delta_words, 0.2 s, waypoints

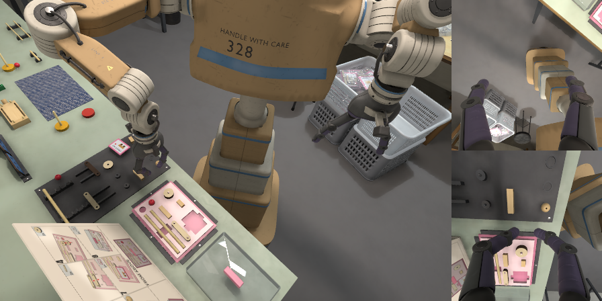R -165 701 460, 0 100 -1, 69 0 72, 23, tips 0 -20 146, 0 20 146. L 323 467 397, 0 100 0, -98 0 18, 126, tips 0 75 146, 0 -74 147. Base. Camera 757, 6 79 61, 100 -8 0

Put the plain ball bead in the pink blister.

R down 1 away 37 tipaway 0 open 1i500500500 L right 0 tipaway 0 B500500500
